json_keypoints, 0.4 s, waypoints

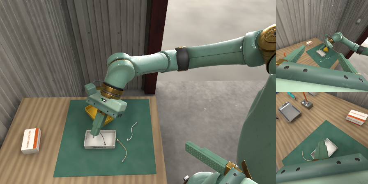R 616 -114 74, 39 56 -73, 82 -57 0, 0. L 450 99 300, 62 -73 -29, -77 -63 -5, 110. Camera 518 226 633, -5 -67 -74, -100 4 3
{"right": {"points": [570.0, -182.1, 161.9, 608.2, -108.8, 74.4, 624.6, -120.1, 74.3]}, "left": {"points": [375.7, 187.2, 334.7, 399.5, 58.4, 296.3, 500.0, 140.5, 303.1]}}

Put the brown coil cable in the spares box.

{"right": {"points": [552.2, -184.3, 123.5, 589.5, -110.6, 35.9, 606.1, -121.7, 35.9]}, "left": {"points": [375.6, 186.9, 334.6, 399.4, 58.1, 296.2, 499.9, 140.2, 303.1]}}
